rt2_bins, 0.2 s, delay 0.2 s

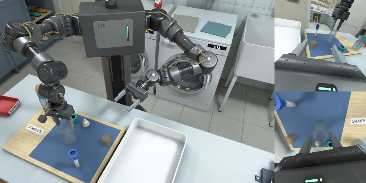R 601 -265 136, 0 0 -100, -35 -94 0, 56. L 525 7 148, 62 -77 -17, -78 -63 0, 82. Base. Camera 1243 -17 920, -71 9 -69, 14 99 -1

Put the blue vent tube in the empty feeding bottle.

0 157 137 149 129 114 155 124 128 128 128 128 128 128 65 128 128 128
